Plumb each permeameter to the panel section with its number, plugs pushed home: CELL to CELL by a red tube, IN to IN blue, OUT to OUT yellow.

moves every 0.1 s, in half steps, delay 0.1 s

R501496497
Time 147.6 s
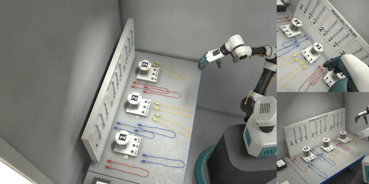C558 R603823495500600500400500494096t515488623i521606624m504606625r487607622l472604602e700808504

Rm500498500
Ri498500500m500481499r500489501l500498501
Ri496500500m500456485r500458494l502476507
Ri495500500m502444462r502436467l506446496
Rm502458456r503448447l507438468
Ri498500500m502482468r502476456l504462454
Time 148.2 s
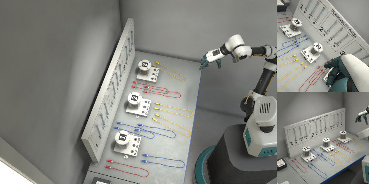C558 R603823495500600500400500494076t515488623i517605624m505553600r488551604l476564606e700808504

Rm501496486l502488462
Rm500499494l500500484
Rm500500496r500501495l501500494
R501492497m500500497r500500498
R503478496r500500498e502488508
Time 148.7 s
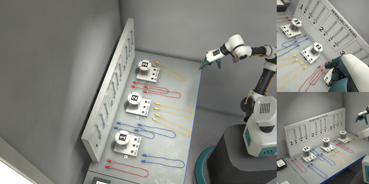C558 R603823495500600500400500494072t515488623i516605624m506544576r490540568l479539560e700808504

R505462497501500502500r500500498e506470508
R507444497r500500498e509450505
R505438496e505438496
R501438497e503436496
R498446496e502444504
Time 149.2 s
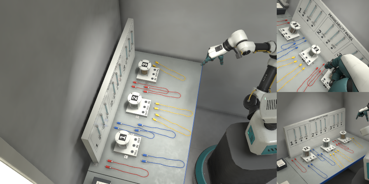C558 R605813495499600500400499494072t515488623i516605624m506544575r490540566l479539559e702798502

R496450497e502448508
R496450497e502448508
R496450497e502448508
R498450496e501446506
R496452495e498448505
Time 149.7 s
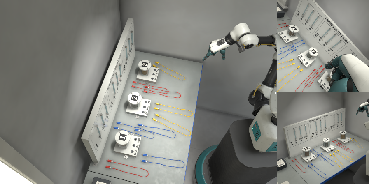C558 R604801495499600500400499494072t515488623i516605624m506544575r490540566l479539559e703783501

R496460495e497456512
R494474496499500498500e496470520
hold
hold
hold
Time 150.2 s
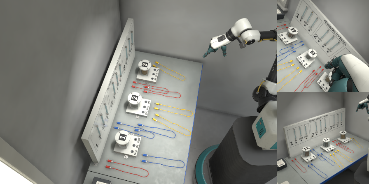C558 R604795495500600499400500494072t515488623i516605624m506544575r490540566l479539559e703773503

hold
hold
hold
B502501505
B507502516
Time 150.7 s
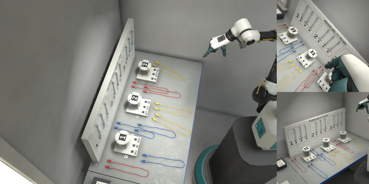C558 R604795494500600499400500494072t515488623i516605624m506544575r490540566l479539559e703773502

B512503531
B518505545
B523507557
B527508566
B529509573
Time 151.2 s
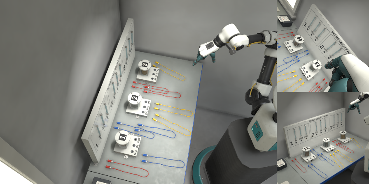C558 R583795479500600499402500480072t515488623i516605624m506544575r490540566l479539559e684773501

B530510579
B531511580
B530510578
B529510573
B526509567
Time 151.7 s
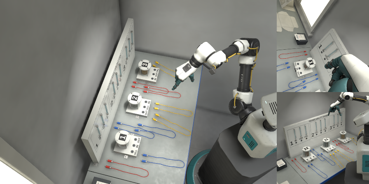C558 R552795441500600500411500454072t515488623i516605624m506544575r490540566l479539559e644773490

B523507557
B518505546
B512503532
B507502518
hold
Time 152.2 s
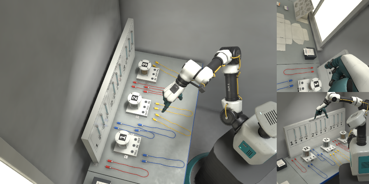C558 R538795413501600500420501439072t515488623i516605624m506544575r490540566l479539559e618773476

hold
hold
hold
hold
hold
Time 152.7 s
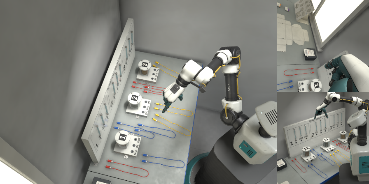C558 R539794414500600500421500439072t515488623i516605624m506544575r490540566l479539559e616773475

R498498496
R493500495501500502500
R481504493500500504500
R466510490502498508500
R451516486502496513500
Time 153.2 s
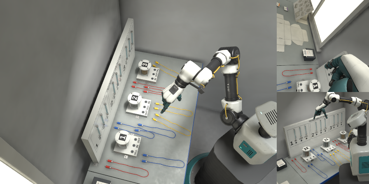C558 R536795413499600500421499439072t515488623i516605624m506544575r490540566l479539559e615773475

R437522479503494516500
R428528475502494519500
R420534467501492521500
R417538462501488524500
R417542456500486527500
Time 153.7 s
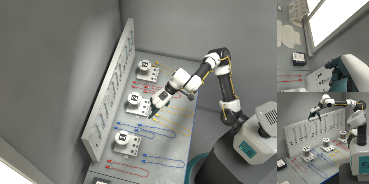C558 R519802408484599501425489435072t515488623i516605624m506544575r490540566l479539559e604777476

R422544449499482529500
R429548441495480531500
R437550435492478530500
R447552432492476530500
R461550432492474528500
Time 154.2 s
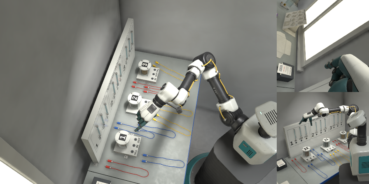C558 R501814395463593494441471425072t515488623i516605624m506544575r490540566l479539559e587789477

R474548433491472527500
R487546435490472525500
R498542441489474523500
R507538446488476521500
R511532453489478519500
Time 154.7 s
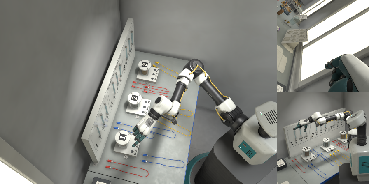C558 R495826380448582477466455417072t515488623i516605624m506544575r490540566l479539559e574804477

R514528460492482515500
R516522468494484512500
R515516475495488509500
R509508482496492506500
hold
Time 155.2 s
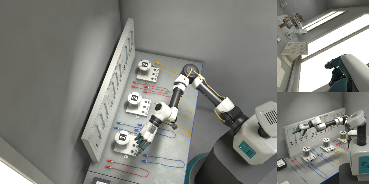C558 R498832372444575465482448417072t515488623i516605624m506544575r490540566l479539559e570817477

hold
hold
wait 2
R502494495
R504494494
hold
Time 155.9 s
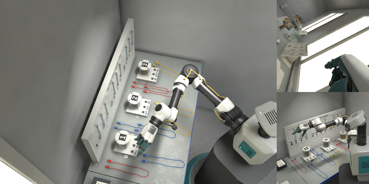C558 R498832371443574464483447417072t515488623i516605624m506544575r490540566l479539559e570817477

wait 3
R501496497
R498494496499500503500
R495492498500502504500
R493492499502504508500
R491490500502506513500
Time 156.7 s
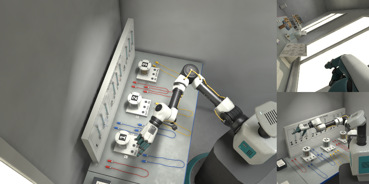C558 R498831371442574464483447417072t515488623i516605624m506544575r490540566l479539559e570817477

R491488500502506514500
R488488499501508515500
R490488498502508517500
R492488497502506519500
R494488496503504521500
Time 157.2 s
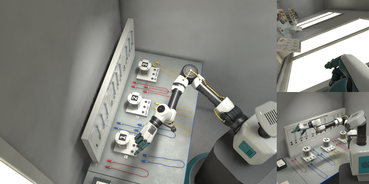C558 R495829372433567469485446417072t515488623i516605624m506544575r490540566l479539559e569817477

R496490495501504521500
R499492494501504521500
R503494492501502521500
R504498489503500521500
R506500490502500519500
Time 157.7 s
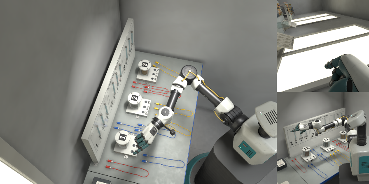C558 R493827372421555473491446416072t515488623i516605624m506544575r490540566l479539559e569818476

R506502490503498516500
R507500492502498513500
R505502493503498510500
R505502493502498508500
hold
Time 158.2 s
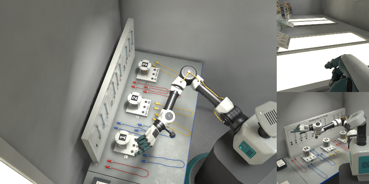C558 R494828370415545473499447415072t515488623i516605624m506544575r490540566l479539559e568819476

hold
R503496496501500502500
hold
hold
hold
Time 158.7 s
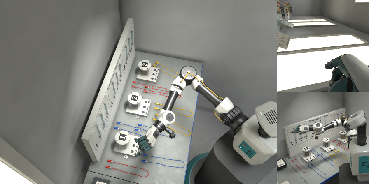C558 R494828370414543473501447415072t515488623i516605624m506544575r490540566l479539559e568818476

R502498499
R500502500
R499506503500502500500
R496512506501504502500
R494520510501504502500
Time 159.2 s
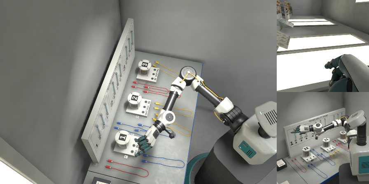C558 R494829370414543473500448415072t515488623i516605624m506544575r490540566l479539559e568820476

R490528516502506504500
R489536519502508504500
R488544521504508505500
R489550523506508504500
R490558525506510504500
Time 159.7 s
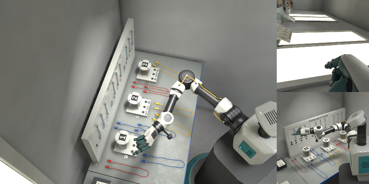C558 R491838375411541479497449414072t515488623i516605624m506544575r490540566l479539559e568832478

R492564526508512503500
R494572525510512502500e523592498
R497580526511512499500e528600493
R501588526513512498500e535606490
R507592523514512498500e541604485
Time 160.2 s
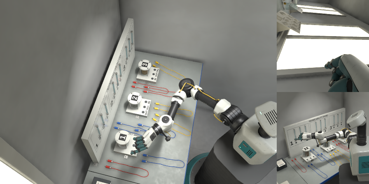C558 R489855383409541490489455411072t515488623i516605624m506544575r490540566l479539559e573854477

R512596521516512497500
R518600518517510494500
R525600515519508493500
R529600510519506493500
R534598506518506491500
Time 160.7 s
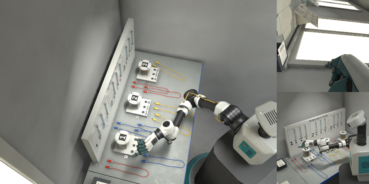C558 R492879388411545503480468407072t515488623i516605624m506544575r490540566l479539559e584878472

R538596501520504490500
R543588497519502489500
R546584494519498489500
R547576491517496490500
R548570488515496490500
